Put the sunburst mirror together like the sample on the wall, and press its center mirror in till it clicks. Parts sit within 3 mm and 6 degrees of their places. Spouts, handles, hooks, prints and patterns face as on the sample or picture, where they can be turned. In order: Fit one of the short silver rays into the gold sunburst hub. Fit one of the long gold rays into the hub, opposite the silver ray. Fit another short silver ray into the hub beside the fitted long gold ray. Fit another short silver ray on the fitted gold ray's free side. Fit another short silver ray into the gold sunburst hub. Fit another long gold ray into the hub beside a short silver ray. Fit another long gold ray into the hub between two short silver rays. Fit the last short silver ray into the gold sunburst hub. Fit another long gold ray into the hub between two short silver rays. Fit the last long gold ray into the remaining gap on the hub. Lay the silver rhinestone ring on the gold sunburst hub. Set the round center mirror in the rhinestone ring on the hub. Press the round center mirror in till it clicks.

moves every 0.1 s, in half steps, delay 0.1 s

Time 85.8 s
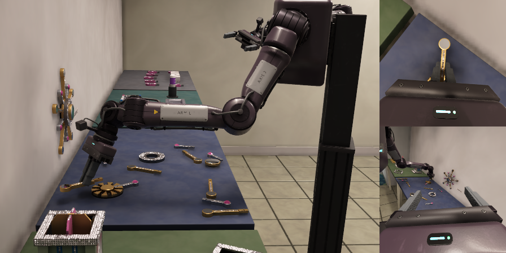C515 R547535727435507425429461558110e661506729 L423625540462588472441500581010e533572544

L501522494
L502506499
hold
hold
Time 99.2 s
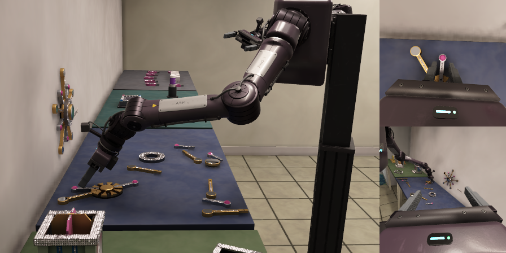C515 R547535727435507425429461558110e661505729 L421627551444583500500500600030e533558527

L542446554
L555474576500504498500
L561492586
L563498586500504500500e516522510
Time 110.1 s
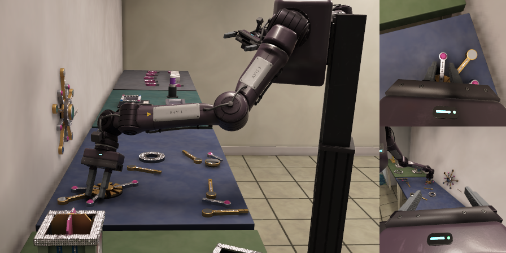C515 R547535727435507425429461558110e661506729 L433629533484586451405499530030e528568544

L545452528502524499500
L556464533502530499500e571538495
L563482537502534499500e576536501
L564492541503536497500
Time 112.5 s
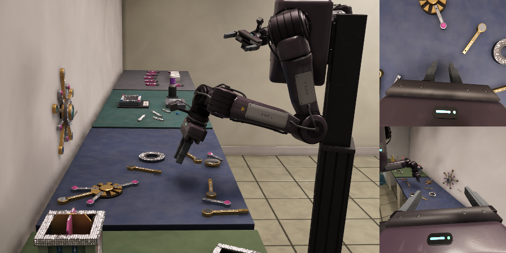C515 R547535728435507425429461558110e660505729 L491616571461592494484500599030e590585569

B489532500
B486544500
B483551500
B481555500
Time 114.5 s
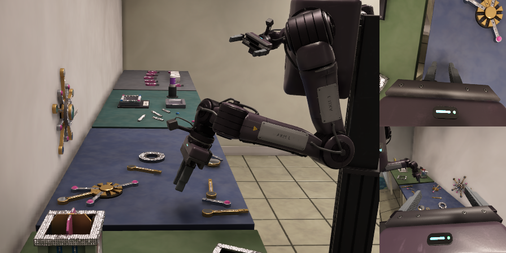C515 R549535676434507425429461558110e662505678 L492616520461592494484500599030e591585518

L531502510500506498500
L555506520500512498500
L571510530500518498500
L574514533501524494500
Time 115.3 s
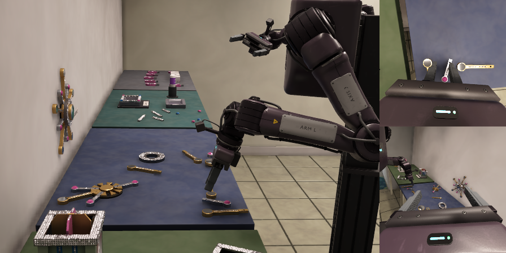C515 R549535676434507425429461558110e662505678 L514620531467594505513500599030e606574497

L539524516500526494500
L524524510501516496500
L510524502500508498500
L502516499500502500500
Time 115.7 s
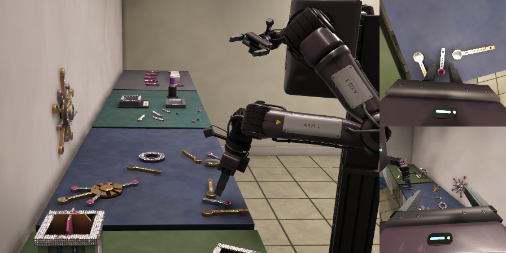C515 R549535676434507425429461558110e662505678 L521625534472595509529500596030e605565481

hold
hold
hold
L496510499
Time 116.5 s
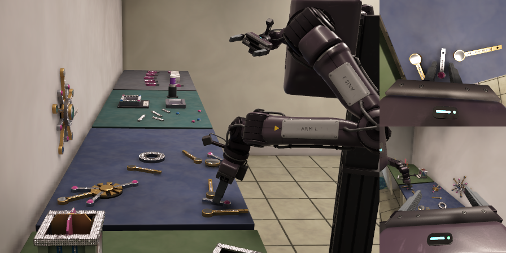C515 R549535676434507425429461558110e662505678 L520631534472595509530500595030e602562475

L499508498
hold
hold
hold
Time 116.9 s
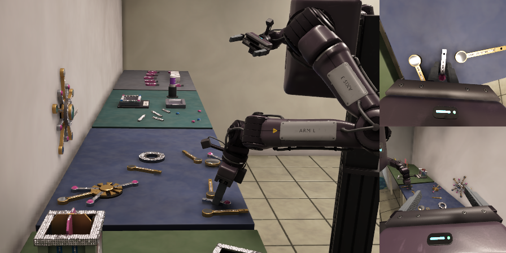C515 R549535676434507425429461558110e662505678 L519633534471595509530500595012e601562474

hold
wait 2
L500484498
L498468500
L487462501500502500500
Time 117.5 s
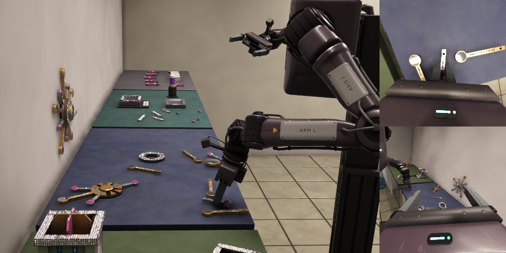C515 R549535676434507425429461558110e662505678 L519631534471595509530500595010e601562475

L477462502500504500500e487572583
L472464505502504499500e431562538
L462472505500504498500e371520455
L451488498499506498500e357484421
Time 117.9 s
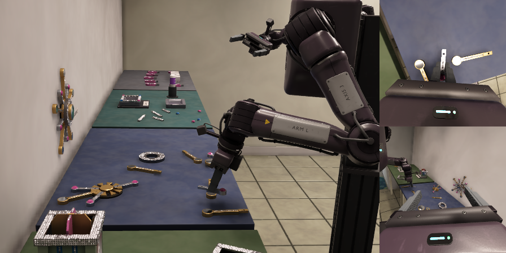C515 R549535677434507425429461558110e662505678 L515622535471595510532499595010e597573486

L445498496499508498500e378474436
L440496501500508500500e398476462
L426494508502510500500e397472474
L411496510502512500500e391466481
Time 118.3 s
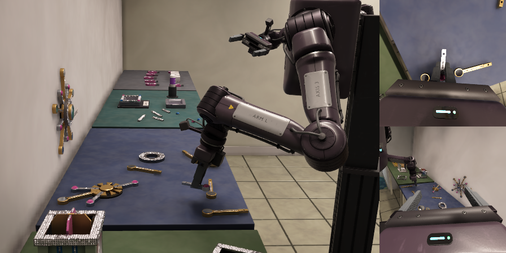C515 R548535676434507425429461558110e662505678 L503621535472595511537500593010e569569473

L403498508500514500500e397464490
L403500508500514500500e407464501
L403498508502514500500e415464509
L403496508501514502500e422466515
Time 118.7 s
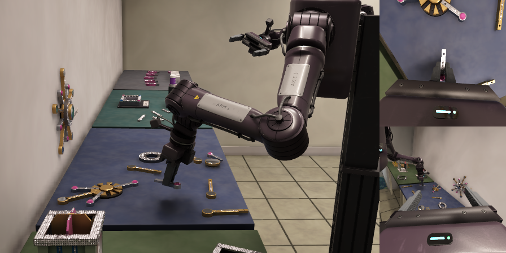C515 R549535676434507425429461558110e662505678 L482621538474596514546500589010e546561471

L401498508501514502500e431480528
L405504507500512502500
L419518508500510500500
L438532507500508500500
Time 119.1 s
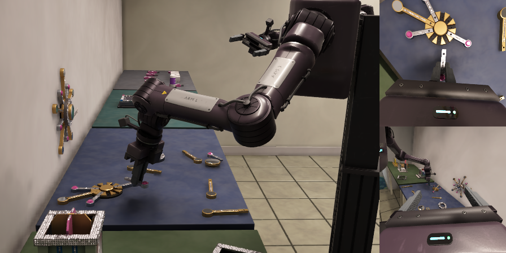C515 R549535676434507425429461558110e662505677 L460621540475596516555500583010e530557477

L468536502500506502500
L494530500
L504516499
hold
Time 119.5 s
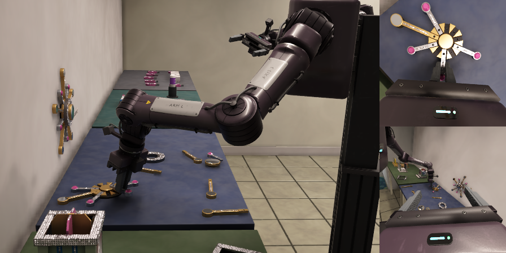C515 R549535676434507425429461558110e662505677 L451629541476596517559500581010e527559483

hold
hold
hold
hold
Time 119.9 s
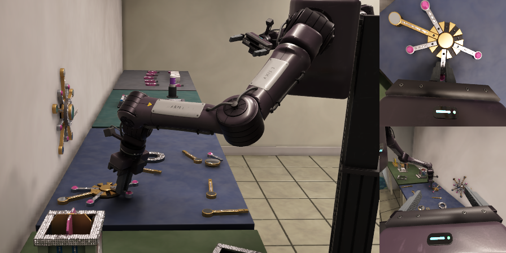C515 R549535676434507425429461558110e662505677 L451629541476596517559500581010e527559483

hold
L504500499
L504504499
L502506500
L502506500
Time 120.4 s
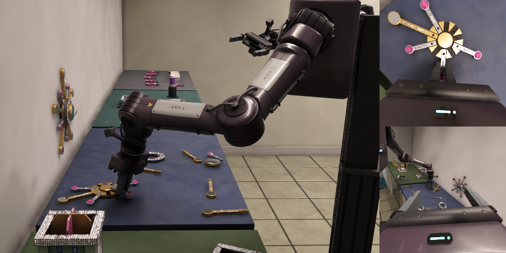C515 R549535676434507425429461558110e662505677 L451630541476595517559500581010e527559483

L502510499
L502514499
L502510499
hold
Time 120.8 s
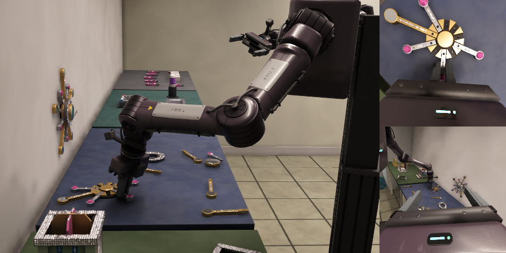C515 R549535676434507425429461558110e662505677 L451632541476596517559500581010e527560483

hold
hold
L500498498502500500520
hold
L502498499500500500500
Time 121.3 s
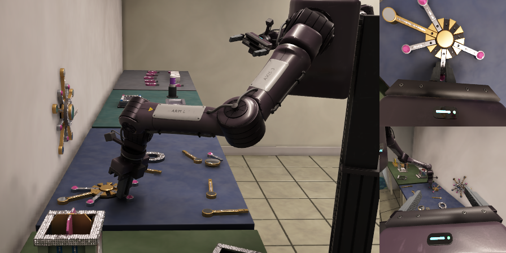C515 R549535676434507425429461558110e662505677 L451633541476595518559500581010e528560483

hold
hold
L500500498
hold
hold
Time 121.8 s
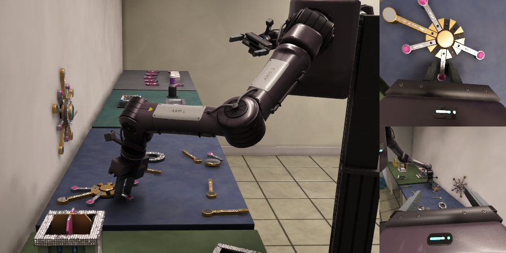C515 R549535676434507425429461558110e662505677 L451633541476595518559500581030e527560483

hold
L502482499
L507462498500498500500
L525446490499492498500
L552442482497486495500
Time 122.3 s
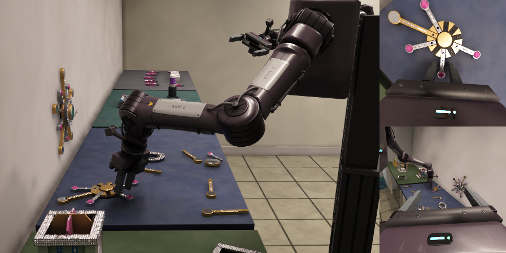C515 R549535676434507425429461558110e662505677 L453627541476596517558500582030e527559482

L578460476496478493500e511462455
L597482469494472490500e510442443
L603496466495470488500e512440445
L607502467495470486500e512440453
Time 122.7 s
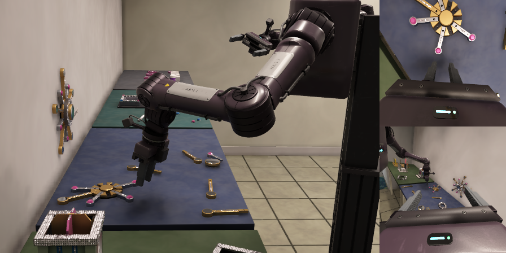C515 R549535676434507425429461558110e662505677 L470620535479597509542500591030e530551472

L607502467497470487500e516446461
L607500469497470487500e523460465
L607502469497470487500
L607502469499470487500
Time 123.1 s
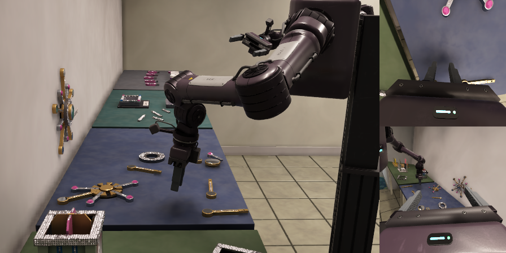C515 R549535676434507425429461558110e662505678 L494620529487599503520500598030e534539462

L607500469499470487500
L604502471499470487500
L598512473501472488500
L584522476501476488500
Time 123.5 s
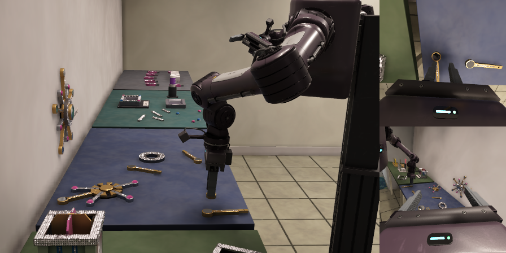C515 R549535676434507425429461558110e662505678 L517621522495600500497500600030e541529456

L551528484500486492500
L518530494
L500520498
L500506498500500500500
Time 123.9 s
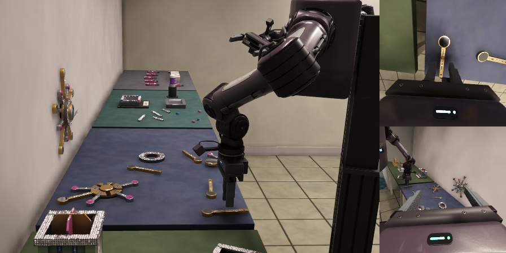C515 R549535676434507425429461558110e662505678 L526627520500600500488500599030e543525454

hold
hold
L500512498
L499524498
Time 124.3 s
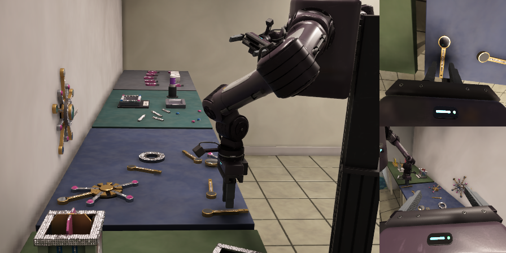C515 R549535676434507425429461558110e662505678 L526627519500600500488500599030e543526454

L499524498
L499520498502500500470
L500514498
L503508497
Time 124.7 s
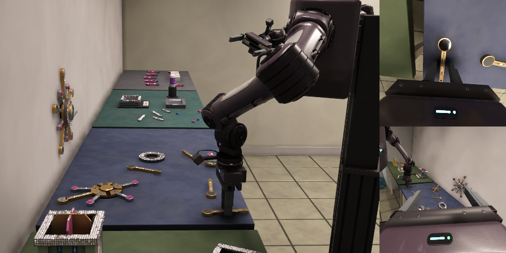C515 R549535676434507425429461558110e662505678 L525633519500600500488500599030e544528455

L502502499
hold
hold
hold
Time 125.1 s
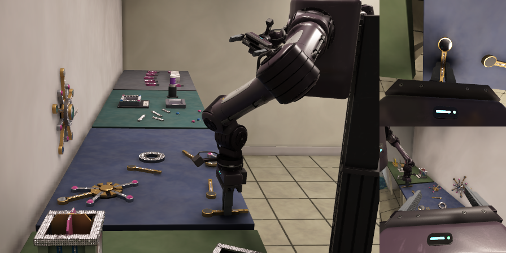C515 R549535676434507425429461558110e662505678 L526633519500600500488500599010e544528455

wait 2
L502482499
L500462500
L488444507500508500500
L476436514500518500500
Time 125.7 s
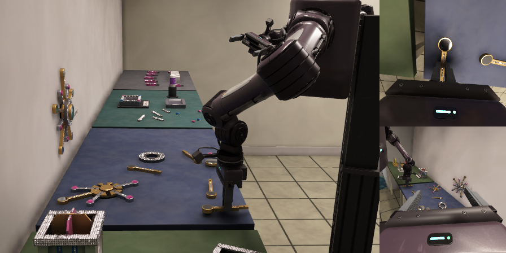C515 R549535676434507425429461558110e662505678 L525629519500600501488499599010e544526454

L464454522500528500500
L456482528500534500500
L451496531500536500500
L451498531500536500500e463542532
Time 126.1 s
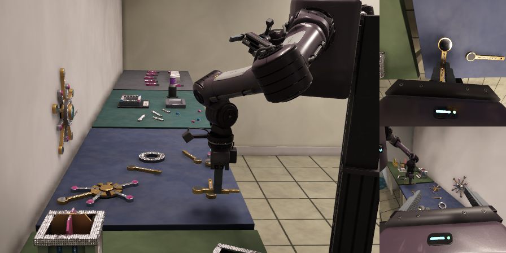C515 R549535676434507425429461558110e662505678 L518620524500600501508499600010e540530457

L451500531500536500500e454524534
L451500531500536502500e454516534
L451498529500536502500e456510534
L451498529500536500500e456504534
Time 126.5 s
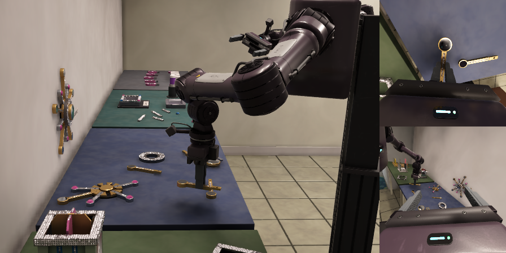C515 R549535676434507425429461558110e662505678 L506620531500600501535499594010e531537464

L451500531500536500500e454498536
L451500531500536500500e456496536
L453498529502534500500e460492537
L453498529502536500500e458482537
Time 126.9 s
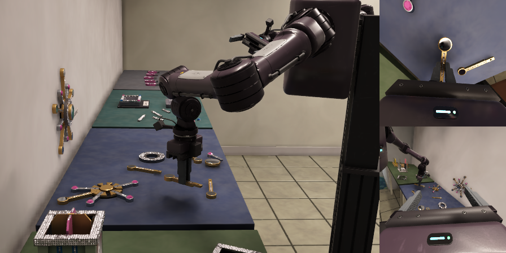C515 R549535676434507425429461558110e662505678 L495620538501600500560499580010e521537472

L451498531500536502500e457480541
L451498529500536502500e458478543
L451500529500536500500e460474544
L451498529500534500500e462472546
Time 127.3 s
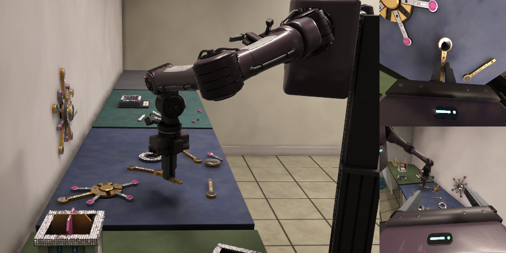C515 R549535676434507425429461558110e662505677 L484620545500600500580500560010e512533480

L451498531502536500500e466470545
L451498529502536500500e467470549
L451498529500536502500e470478552
L451498529500536502500
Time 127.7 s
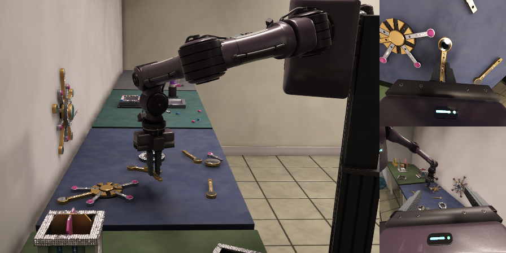C515 R549535676434507425429461558110e662505677 L472620552501600500593499536010e504526491

L451500529500536500500
L451498531502536500500
L453498529502536500500
L451498529500536500500
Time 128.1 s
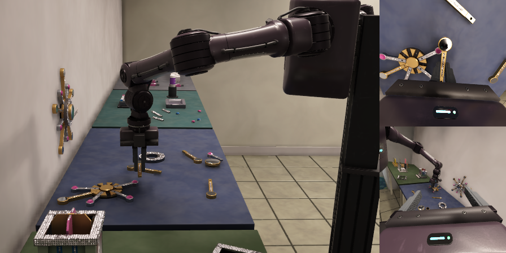C515 R549535676434507425429461558110e662505677 L461620560501600500600499508010e499525502

L451500529500536502500
L454504528500534502500
L459522525500530500500
L466540520500526500500
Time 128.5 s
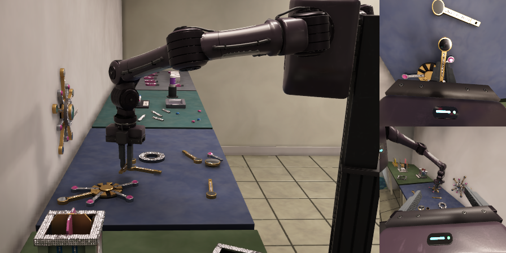C515 R549535676434507425429461558110e662505677 L450620566501600500598499481010e497524516

L481544510501516502500
L494534500
L503518497500500500500
hold
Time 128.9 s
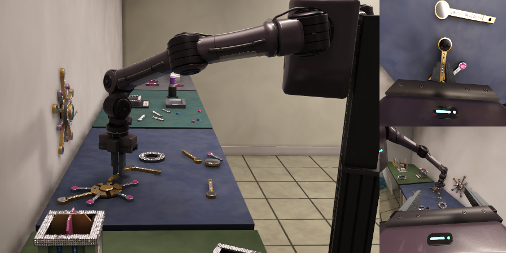C515 R549535677434507425429461558110e662505677 L445629570500600500595500469010e497529527

L503498497
hold
hold
hold
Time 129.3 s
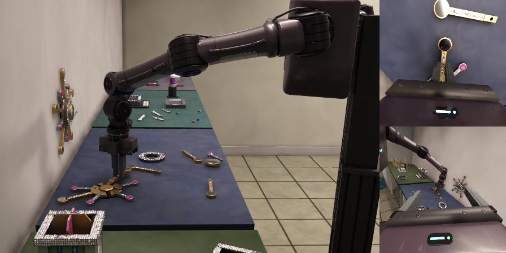C515 R549535676434507425429461558110e662505677 L445630570501600500595499469010e497529528

hold
L503498495
hold
hold
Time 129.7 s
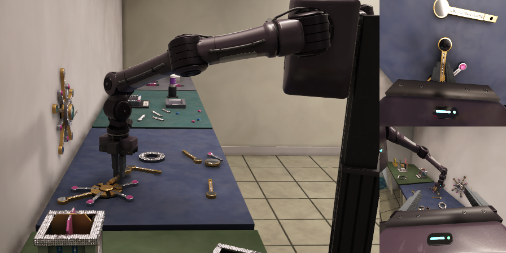C515 R549535676434507425429461558110e662505677 L445630569501600500595499469010e497529528

L500498498
hold
L503502497
L503506497
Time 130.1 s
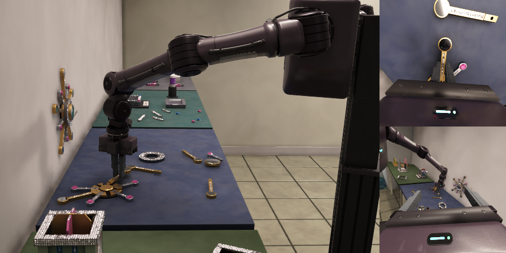C515 R549535676434507425429461558110e662505677 L445630569501600500595499469010e497529528

L501512496
L502516499
L502514499
hold
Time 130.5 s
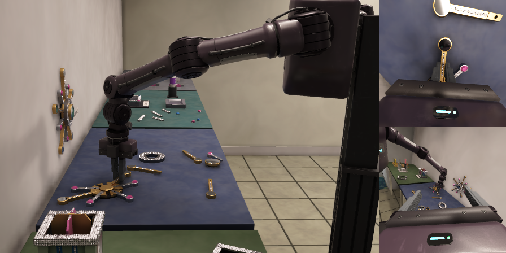C515 R549535676434507425429461558110e662505677 L445633569501600500595499469010e498531529

hold
hold
L503498497500500500520
hold
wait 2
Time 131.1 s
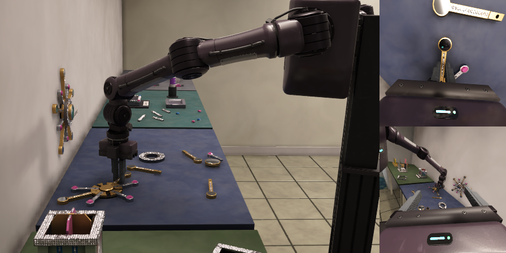C515 R549535676434507425429461558110e662505677 L445633569501600500595499469014e498531530

hold
hold
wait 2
L502482499
L507464498
